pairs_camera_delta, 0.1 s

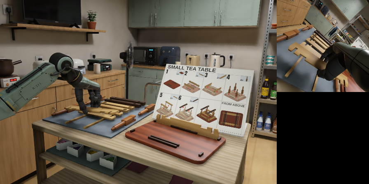R -220 74 1022, 11 95 28, 50 -30 82, 37, tips 20 29 148, 30 85 150, 8 85 150, -13 51 68. Base. Camera 381, 2 -98 -22

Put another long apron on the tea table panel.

position x=+31 y=-11 z=-30 rotation rx=+3.4 ry=+2.8 rz=-7.4 grip=-15 thumb thumb_x=+1 thumb_y=+14 thumb_z=-3 index index_x=-1 index_y=-8 index_z=-1 middle middle_x=+0 middle_y=-7 middle_z=-2 ring ring_x=+0 ring_y=+0 ring_z=+0 | base forward=+0 left=+0 turn_left=+0.0
